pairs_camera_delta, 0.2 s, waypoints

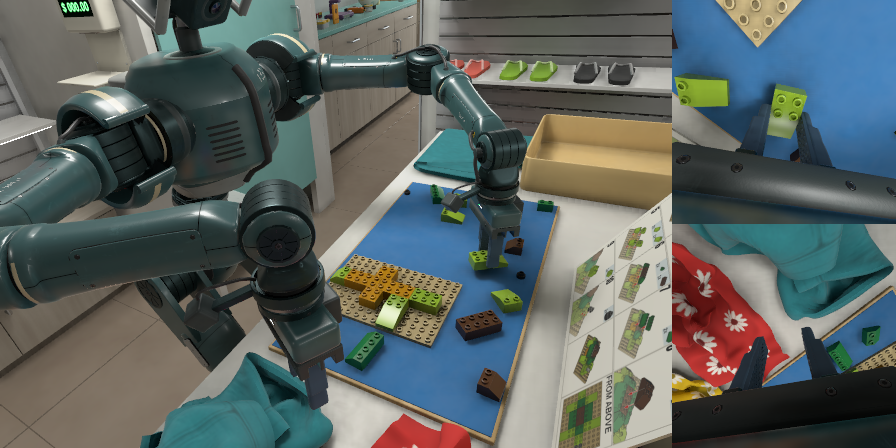R -32 175 482, 9 84 53, -48 -43 76, 40. L 283 56 797, 9 84 53, -7 -52 85, 30. Base. Camera 543, -9 -84 -53

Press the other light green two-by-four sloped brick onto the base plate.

R: position x=+0 y=+0 z=+0 | L: position x=-39 y=-9 z=-16 rotation rx=-1.5 ry=-13.1 rz=-7.9 grip=-30 | base forward=+0 left=+0 turn_left=+0.0
